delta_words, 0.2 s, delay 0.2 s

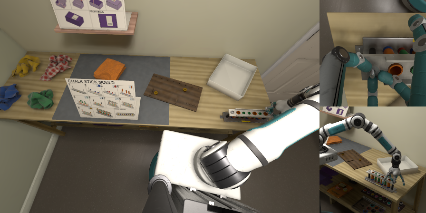R 748 803 333, 0 100 0, -55 0 84, 17, tips 0 -16 132, 90 -29 144, 10 14 133, -10 13 133, -89 -29 145. Base. Head 12 64. Camera 895, 0 90 44, 100 0 0

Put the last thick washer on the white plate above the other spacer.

R down 1 open 7t500495500i509497496m503503500r497504500l491497495 E500500
